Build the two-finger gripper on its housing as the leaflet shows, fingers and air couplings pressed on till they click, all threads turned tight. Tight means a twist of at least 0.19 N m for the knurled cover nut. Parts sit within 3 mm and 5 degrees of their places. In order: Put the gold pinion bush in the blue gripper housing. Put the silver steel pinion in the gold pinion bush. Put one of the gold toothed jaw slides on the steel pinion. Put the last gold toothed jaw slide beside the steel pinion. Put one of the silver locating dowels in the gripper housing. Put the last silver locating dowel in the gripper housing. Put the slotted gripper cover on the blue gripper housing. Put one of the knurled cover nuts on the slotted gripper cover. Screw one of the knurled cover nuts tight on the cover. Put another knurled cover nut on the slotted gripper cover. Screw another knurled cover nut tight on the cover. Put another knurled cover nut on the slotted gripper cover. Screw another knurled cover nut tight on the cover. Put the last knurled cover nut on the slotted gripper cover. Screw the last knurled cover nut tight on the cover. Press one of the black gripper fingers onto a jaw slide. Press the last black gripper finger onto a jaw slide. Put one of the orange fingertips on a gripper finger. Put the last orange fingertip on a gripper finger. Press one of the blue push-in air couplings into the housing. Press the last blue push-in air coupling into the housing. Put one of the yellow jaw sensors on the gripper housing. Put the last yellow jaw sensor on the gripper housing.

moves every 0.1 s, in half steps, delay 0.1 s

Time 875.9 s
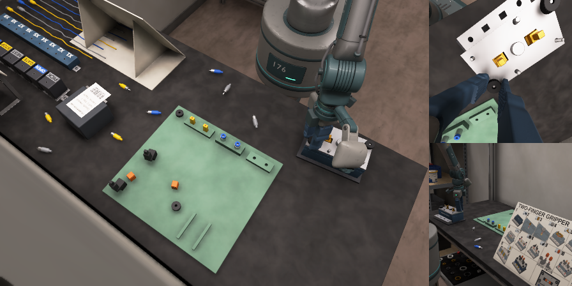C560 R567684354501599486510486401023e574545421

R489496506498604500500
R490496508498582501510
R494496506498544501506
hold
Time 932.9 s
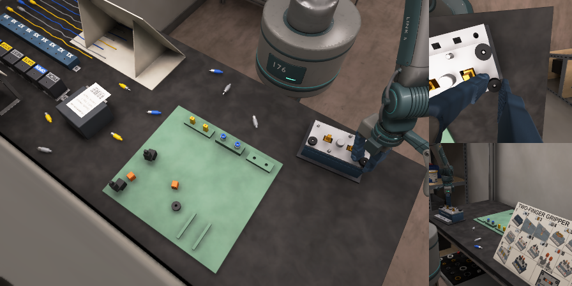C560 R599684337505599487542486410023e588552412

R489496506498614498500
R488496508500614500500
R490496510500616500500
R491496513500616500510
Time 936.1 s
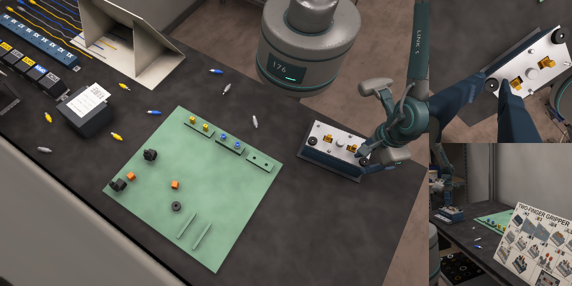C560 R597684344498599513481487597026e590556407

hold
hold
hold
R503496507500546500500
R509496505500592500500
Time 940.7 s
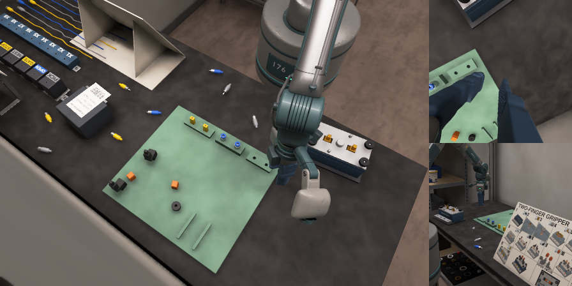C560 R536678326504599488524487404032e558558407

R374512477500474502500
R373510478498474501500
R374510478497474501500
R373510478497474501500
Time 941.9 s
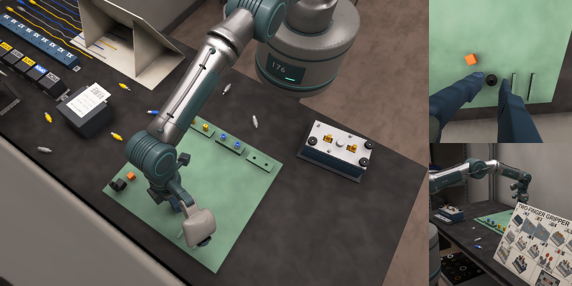C560 R474693314510599490566486426032e523605395

hold
R503498503
hold
R505498504
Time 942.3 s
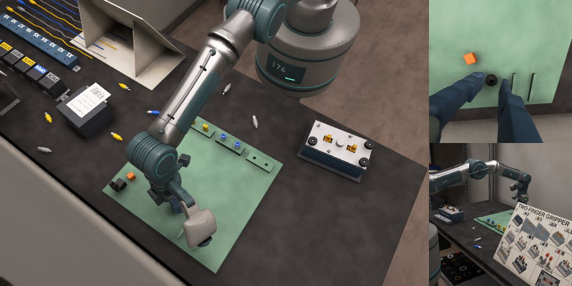C560 R474693314509599490566486426032e523605395

R507498503
hold
hold
hold
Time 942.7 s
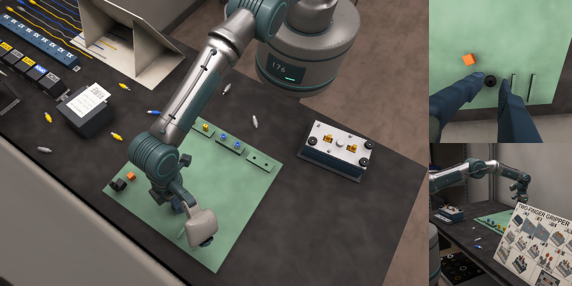C560 R474693314509599490566486426032e523604395

R498506503
R493516502500500503500
R493526502
R499526502
R499520504
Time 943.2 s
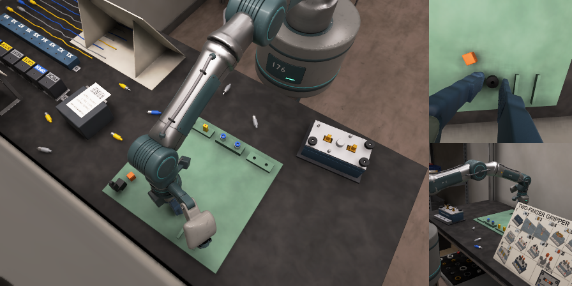C560 R473696314508599490566487426032e522607395

R498510506
R501502506
hold
hold
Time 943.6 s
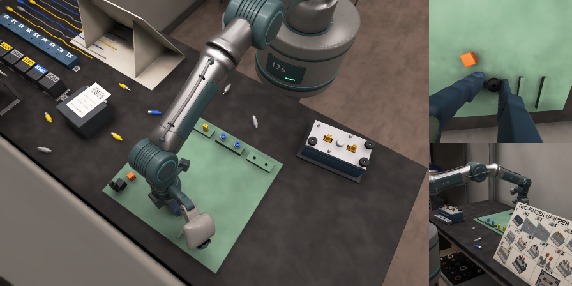C560 R472700314508599490566487426032e522609395

R503498503500500500468
hold
hold
hold
hold
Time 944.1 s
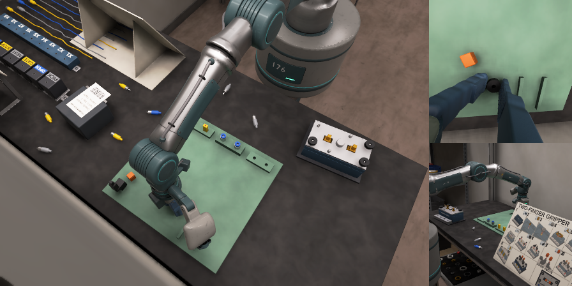C560 R472700314508599490566487426024e522609395

hold
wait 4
R502496504
hold
hold
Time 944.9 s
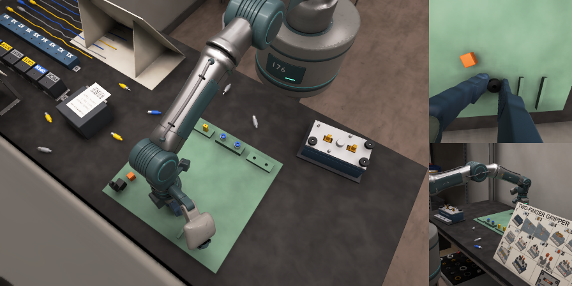C560 R472700315508599490566487426023e522609395

hold
R503480503
R506460505500498500500
R522444515500482503500
R546442529499464504500
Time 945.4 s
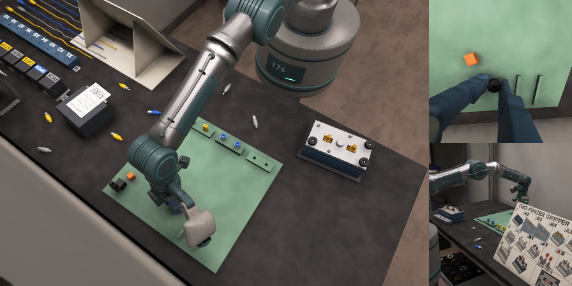C560 R473695315508599490567487427023e522606395

R575448545500450506500
R595458558503442506500
R605470565505438506500
R608476565505436504500
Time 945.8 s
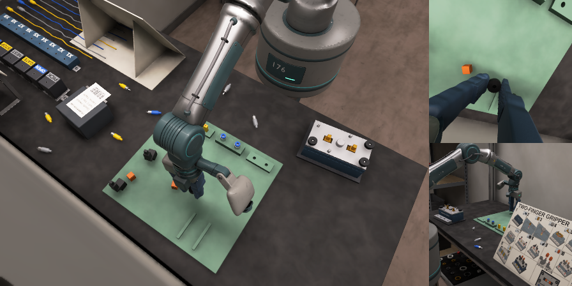C560 R488686324507600493590491456023e530584400

R608478567504436503500
R608478566505434503500
R609476566504434501500
R609478566506436500500
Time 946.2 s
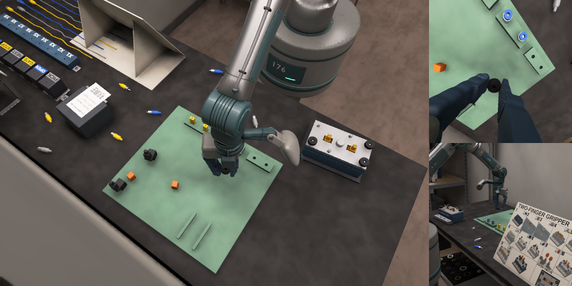C560 R510682337505600498600495501023e543565407

R609478567506436500500
R609478566506436499500
R608478566505436497500
R607478566505436498500
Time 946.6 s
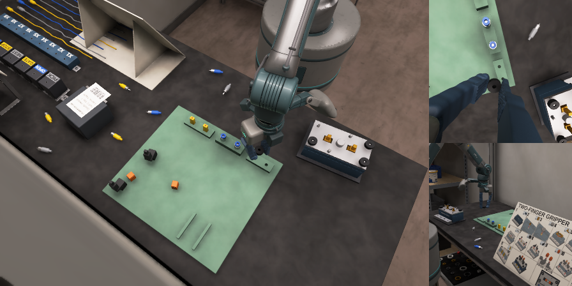C560 R533678350504600503589495545023e556553415

R606478565506436497500
R609478564505436496500
R609480565505436494500
R606484564506436495500
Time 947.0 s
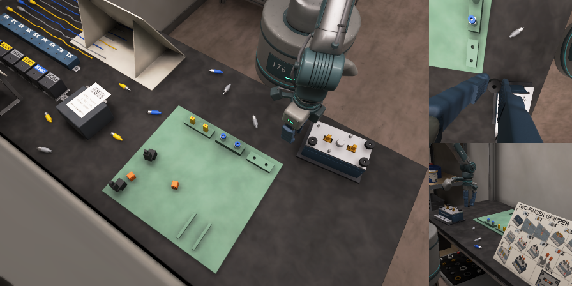C560 R554674363503600507560492580023e567544423

R595498557507442495500
R579516547506450494500
R548532529504466494500
R519538512502482495500
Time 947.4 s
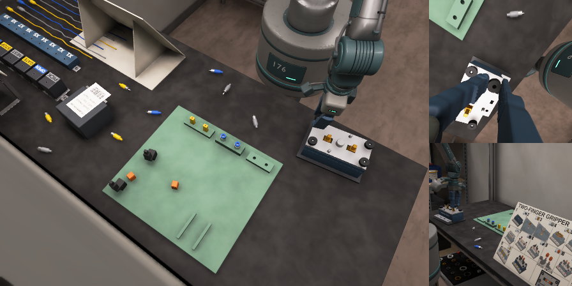C560 R573675374502599512525488596023e576540429

R503528503
hold
hold
hold
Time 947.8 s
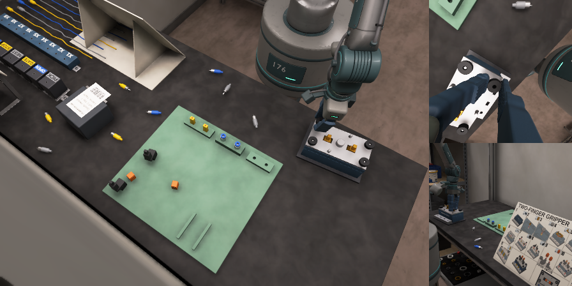C560 R574680374503599513520487597023e577542425

R499498502
hold
R496498501
R496498501
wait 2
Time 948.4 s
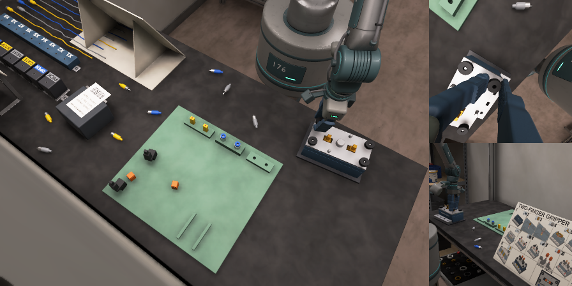C560 R573680374503599513520487597023e577542425

hold
R501498502
R503500503499500498500
R503502503
R501506504
R499508502
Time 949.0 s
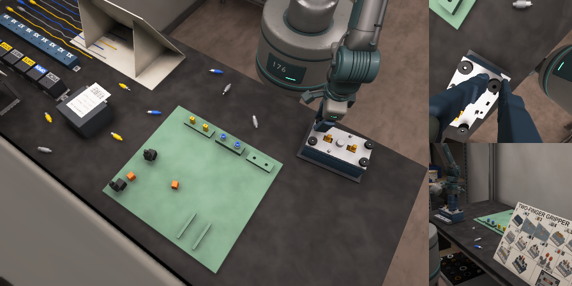C560 R574681374504599513520487597023e577542425

R499508502
R499508502
R499510502
hold
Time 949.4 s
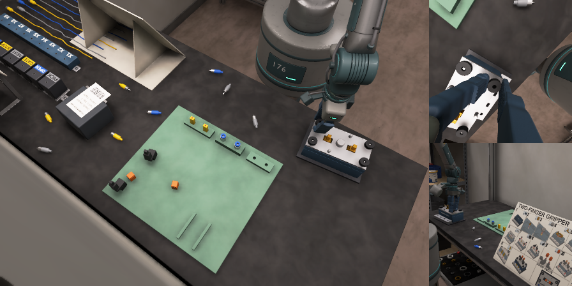C560 R574682374504599513520487597023e576543424

R499500502
hold
hold
R504498501500550500500
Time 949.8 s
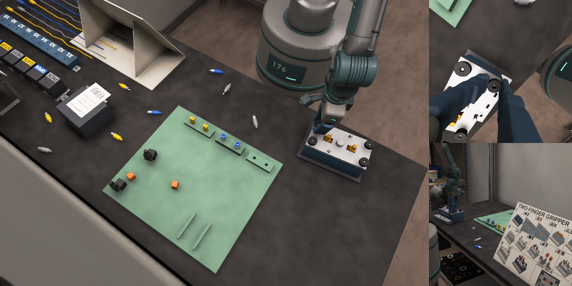C560 R574683374504599513520487597023e576544423

R508498498499598498500
R510498494501622497500
R509498492502624499500
R507498490501626499500
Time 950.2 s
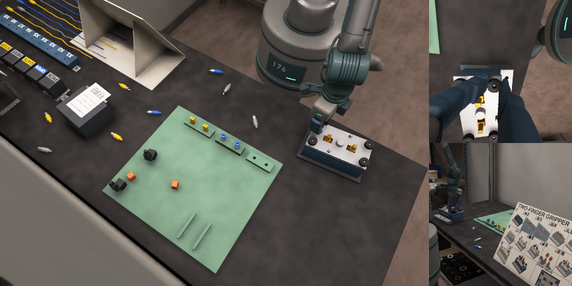C560 R576683373511599508575487565023e575543424

R505498489501624498500
R500498487501624498500
R497498488500624498500
R495498489500624498500
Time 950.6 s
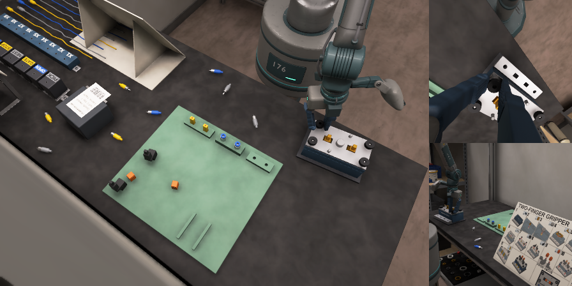C560 R576684370513599497598486483023e575542426

R492498490499620498500
R490498492500614500500
R490498496499608501500
R489498498498602499500
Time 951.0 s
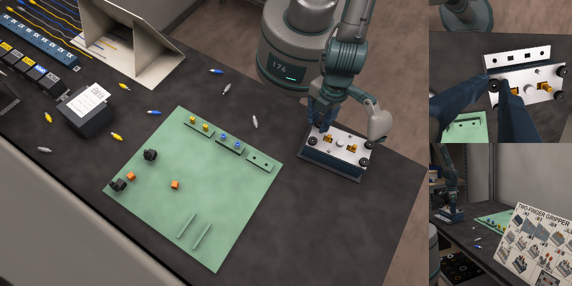C560 R575684368507599488553486416023e576541428

R489498500498598499500
R489498502500596500500
R490498501500596500500
R490498503500598500500
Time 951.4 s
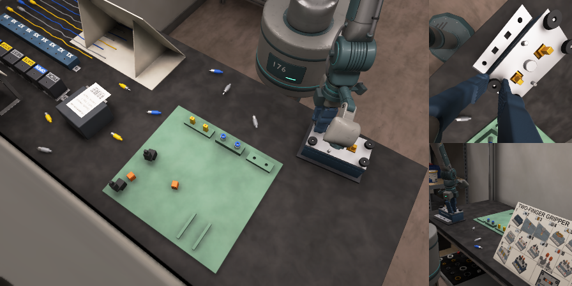C560 R573684367497599486487486402023e578540429

R489498505500602500500
R490498507500606500500
R492498509500594500510
R495498506500556500506
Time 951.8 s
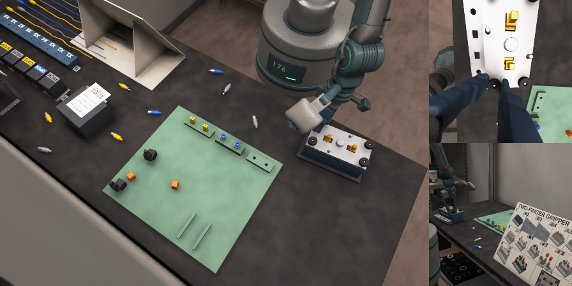C560 R571684369489599491425486435023e579541428

hold
hold
R500496500500484500500
R503492495498444499500
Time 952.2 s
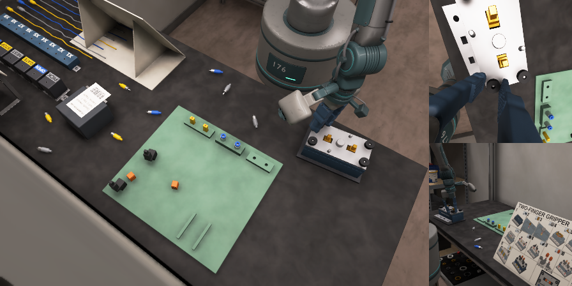C560 R570684369488599493416486447029e579541427

R505488491498410499500
R507486490498396499500
R510488493499396499500
R514492496497398499500
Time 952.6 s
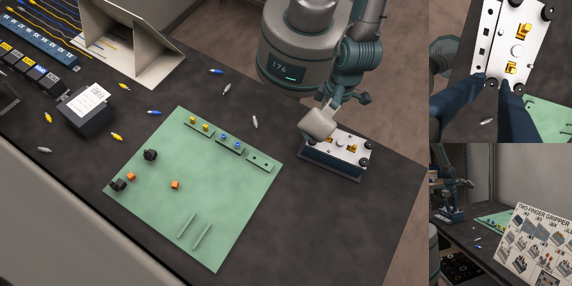C560 R571682366495599487461486409029e578540429

R516496502497398499500
R515500505498398500500
R514502508500396500500
R515498509500394500500
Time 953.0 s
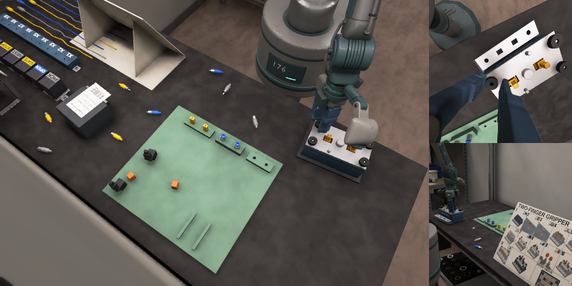C560 R575682366504599486531486406029e577540430

R513496511499390497500
R511496516498388499500
R508498518499388499500
R506498518500388500500
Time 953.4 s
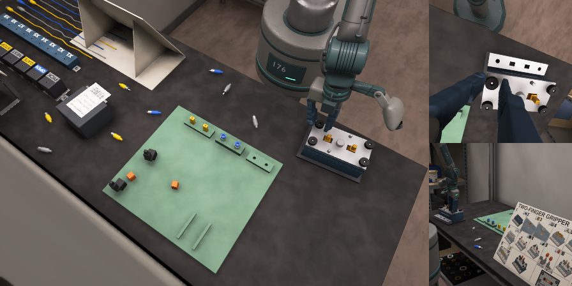C560 R577681369512599493588486455029e576540429

R502498519500388500500
R498498519500386500500
R495498520500386500500
R491498519500388500500
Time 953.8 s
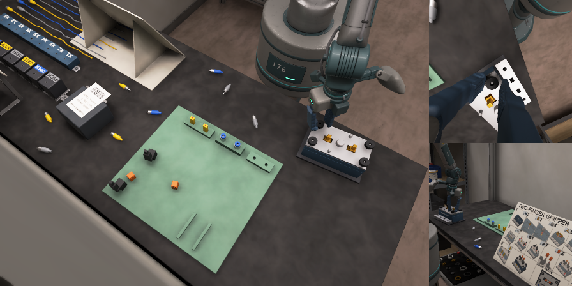C560 R577682372513599503594486533029e575541427

R489498517500388500500
R487500513502388501500
R485504510500388503497
R484506506499388503500
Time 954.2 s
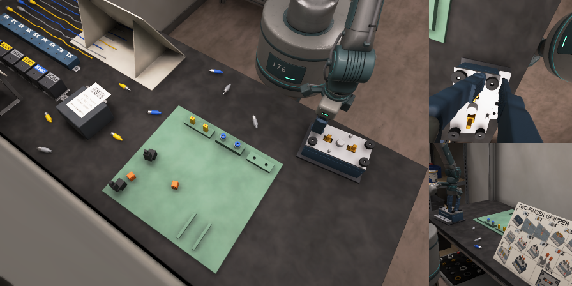C560 R575682375507599512542486590029e576542425

R483506501498388501500
R483506497500388500500
R486504496500390502473
R491502496500416502500
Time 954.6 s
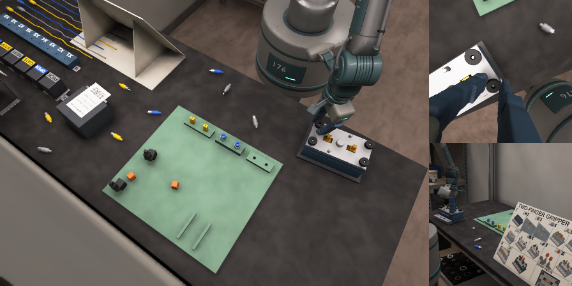C560 R572684374496599513464487593025e577543423

R496500500499458502500
hold
R501500503
hold
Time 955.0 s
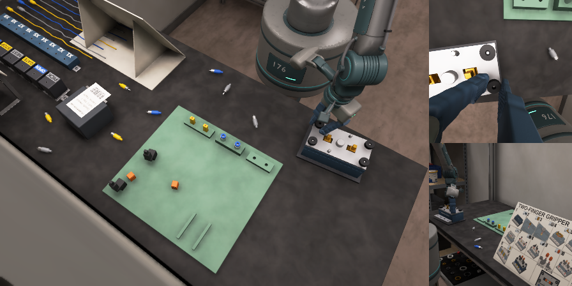C560 R571684373492599511440486579024e579543423

hold
R505500506500552500500
R512500508500600500500
R514500508500626500500
R515500504501626498500
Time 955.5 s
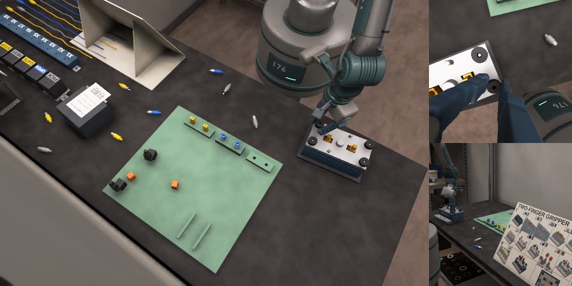C560 R572684374495599513468487594024e578544423

R516500501500626498500
R516500497500626498500
R513500495501628497500
R512500492502628499500
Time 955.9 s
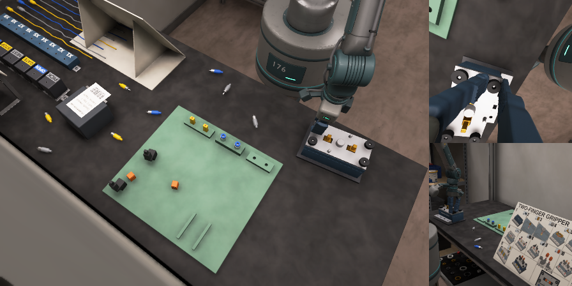C560 R575684374507599511551487585024e576543423

R510500490501626499500
R507500488501626498500
R504500487499628497500
R499500486500628498500
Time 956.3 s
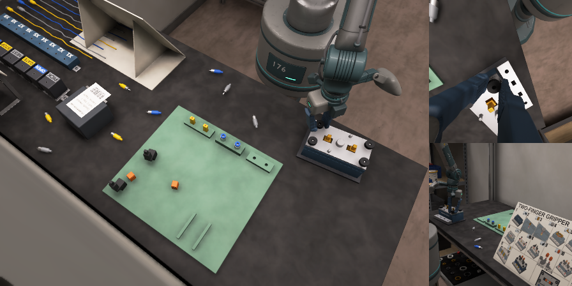C560 R577684371513599502598487514024e575542425

R496500486500626498500
R494500489499624498500
R492500491499618498500
R490500493499612499500
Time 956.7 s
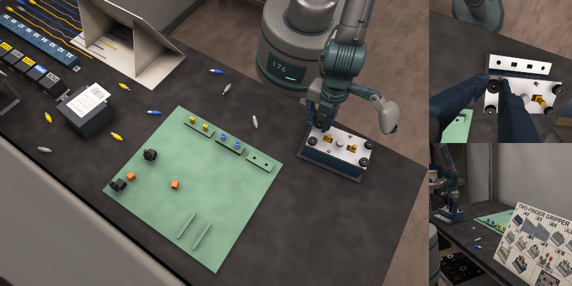C560 R576684369510599491574487434024e575541427

R489500495498604499500
R488500497498600499500
R488500499498598500500
R488500503498600500500
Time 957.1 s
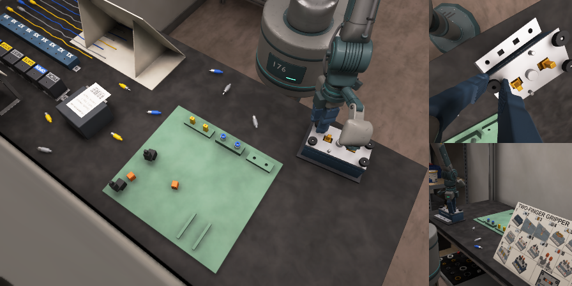C560 R574684367502599486510486401024e577541428

R489500505500602500500
R490500507500604500500
R489500510500610500500
R490500510500596500510
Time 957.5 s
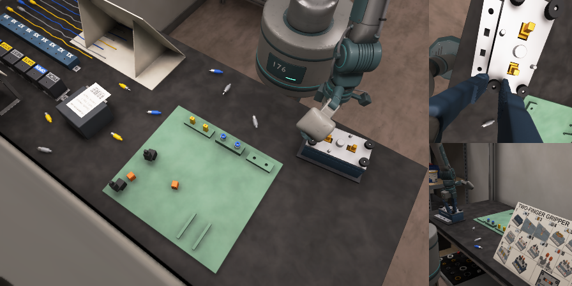C560 R571684368492599488444486419024e579541428

R495500506500558500506
R498500503
hold
R501496503500486500500
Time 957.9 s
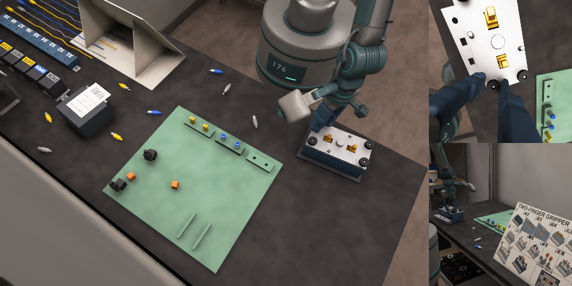C560 R570684369488599493414486451033e580541427

R502490496498446499500
R505484491498410499500
R506484492497396500500
R510490493499396501500
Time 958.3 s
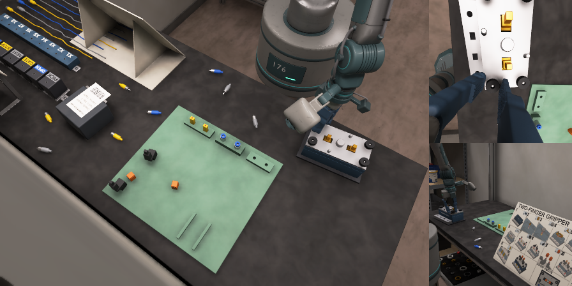C560 R571683367491599489435486425030e579540428

R512494497498398501500
R515496500499398498500
R515496505500398498500
R516498505498396500500
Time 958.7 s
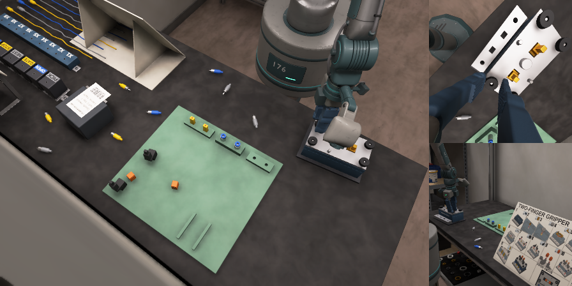C560 R573682366500599486502486401030e577540430

R515498508498394500500
R513498513500390500500
R510496515501388498500
R510498516500386497500
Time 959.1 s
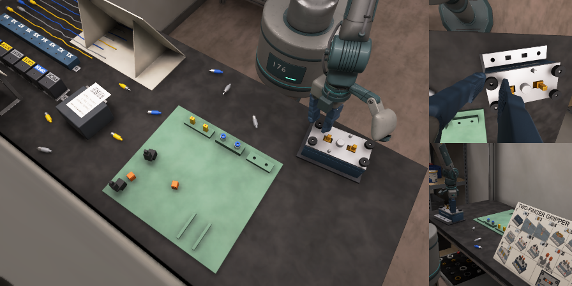C560 R576682368509599489569486429030e576540429

R506498518499386498500
R503498521500388500500
R499498521500388500500
R495498518500388500500
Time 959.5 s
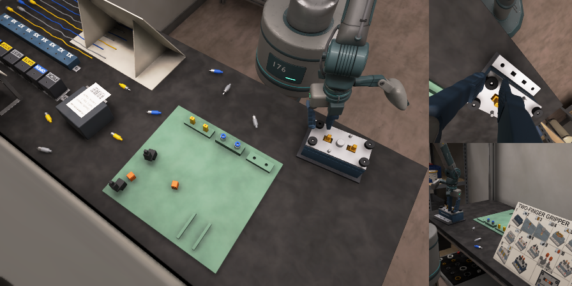C560 R578682371514599499599486500030e575541427

R492500517500386500500
R490500516500386500500
R487500513500388500500
R483502512499388501497
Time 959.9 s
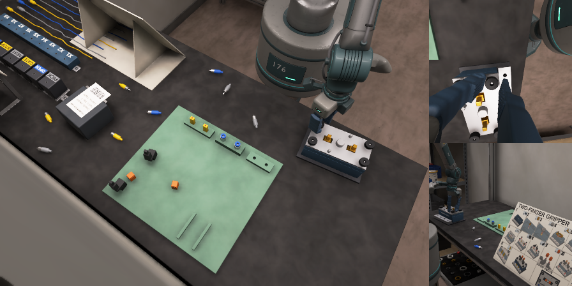C560 R576682374510599509568486572030e576542425

R483506507500388503500
R483508501499388503500
R484506500500388502500
R484504496500388502473
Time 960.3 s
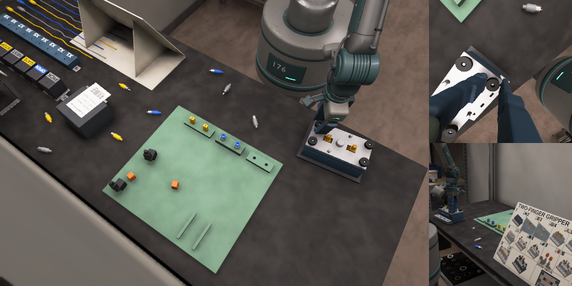C560 R573683375500599513496487599027e577543423

R490500498500416502500
R496500500499458502500
hold
hold
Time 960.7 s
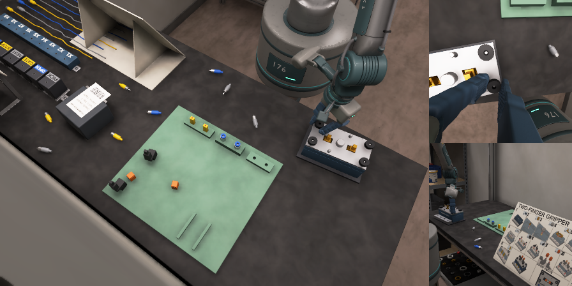C560 R571684373492599511442486580023e579543423

R501500503500510500500
R506500506500552500500
R510500506500596500500
R514500507501622498500
